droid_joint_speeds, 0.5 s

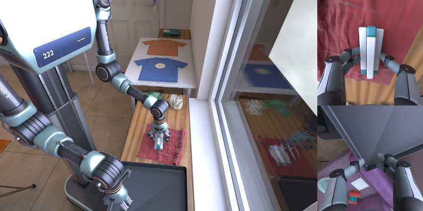R joints 2 -4 88 -3 -90 1, 425 -214 117, 0 0 -100, 100 -2 0, 26, tips 0 -22 145, 12 21 147, -12 21 147. L joints -1 -6 74 -7 -73 26, 387 189 28, 0 0 -100, -91 -42 0, 44, tips 0 31 145, 12 -30 147, -12 -29 147. Torso joints 873. Base. Camera 675 -385 846, -34 67 -66, 89 46 1

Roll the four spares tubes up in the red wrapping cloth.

[0.00, 0.00, 0.00, 0.00, 0.00, 0.00, 0.79, 0.000, 0.000, 0.000, 0.000, 0.000, 0.000, 0.000, 0.000, 0.000, 0.06, 0.01, -0.08, -0.01, 0.03, -0.23, 0.77, 0.000, 0.000, 0.000, 0.000, 0.000, 0.000, 0.000, 0.000, 0.000, 0.000, 0.000, 0.000, 0.000]
